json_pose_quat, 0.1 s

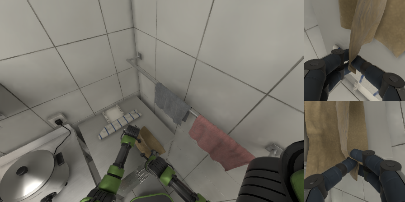R 402 -61 354, 72 -20 -66, 38 -68 62, 0, tips 0 -5 145, 12 3 148, -12 3 147. L 594 49 354, 68 -25 -69, -38 68 -62, 0, tips 0 3 146, 12 -5 147, -12 -5 148. Base. Head -8 48. Camera 110 -11 1213, 66 -9 -74, -14 -99 0
{"right": {"position": [0.402, -0.061, 0.354], "rotation": [0.242, 0.854, 0.319, 0.333], "gripper": 0.000, "thumb": [0.000, -0.005, 0.145], "index": [0.012, 0.003, 0.148], "middle": [-0.012, 0.003, 0.147]}, "left": {"position": [0.594, 0.049, 0.354], "rotation": [0.304, -0.309, 0.865, -0.251], "gripper": 0.000, "thumb": [0.000, 0.003, 0.146], "index": [0.012, -0.005, 0.147], "middle": [-0.012, -0.005, 0.148]}, "base": [0.000, 0.000, 0.000], "head": [-0.139, 0.838]}

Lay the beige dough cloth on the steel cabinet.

{"right": {"position": [0.395, -0.050, 0.333], "rotation": [0.230, 0.862, 0.314, 0.325], "thumb": [0.000, 0.010, 0.137], "index": [0.012, -0.012, 0.140], "middle": [-0.012, -0.010, 0.140]}, "left": {"position": [0.588, 0.060, 0.334], "rotation": [0.303, -0.307, 0.871, -0.237], "thumb": [0.000, -0.014, 0.136], "index": [0.012, 0.007, 0.141], "middle": [-0.012, 0.011, 0.140]}, "head": [-0.142, 0.838]}
